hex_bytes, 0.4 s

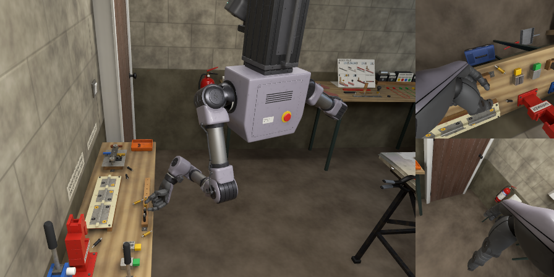R 387 676 1807, 0 100 0, -47 0 89, 96, tips 15 -12 123, 26 105 124, 5 106 125, -16 106 122, -40 102 103. L -210 944 1143, -81 18 -56, -21 -98 -2, 11, tips 15 -29 124, 22 -65 126, 5 -44 74, -11 -40 66, -27 -38 59. Base. Camera 1892, 3 46 89, 100 -5 0

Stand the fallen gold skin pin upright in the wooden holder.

8008008008008008000008008008008008008008008008008008008008008008007838247FB90AB7C2D7E3C800800800800800800800800800800800800800800800800800800
